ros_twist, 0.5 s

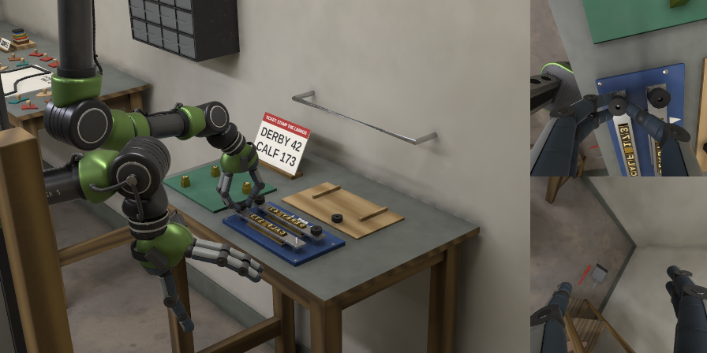R 362 -231 229, 67 -2 -74, 74 -2 67, 126, tips 0 -75 146, 12 74 147, -12 74 147. L 307 459 48, -2 0 -100, 90 43 -2, 15, tips 0 17 144, 12 -17 145, -12 -14 145. Base. Camera 548 -1250 888, -10 91 -41, 100 9 -4

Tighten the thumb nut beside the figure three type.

right_twist: {linear: {x: 0.000, y: -0.001, z: 0.000}, angular: {x: 0.00, y: 0.00, z: 0.00}}
right_gripper: {position: 0.126}
right_thumb: {thumb_x: 0.000, thumb_y: 0.000, thumb_z: 0.000}
right_index: {index_x: 0.000, index_y: 0.000, index_z: 0.000}
right_middle: {middle_x: 0.000, middle_y: 0.000, middle_z: 0.000}
left_twist: {linear: {x: 0.001, y: -0.001, z: 0.002}, angular: {x: 0.00, y: 0.00, z: -2.14}}
left_gripper: {position: 0.001}
left_thumb: {thumb_x: 0.000, thumb_y: 0.000, thumb_z: 0.000}
left_index: {index_x: 0.000, index_y: 0.000, index_z: 0.000}
left_middle: {middle_x: 0.000, middle_y: 0.000, middle_z: 0.000}
cmd_vel: {linear: {x: 0.000, y: 0.000}, angular: {z: 0.000}}
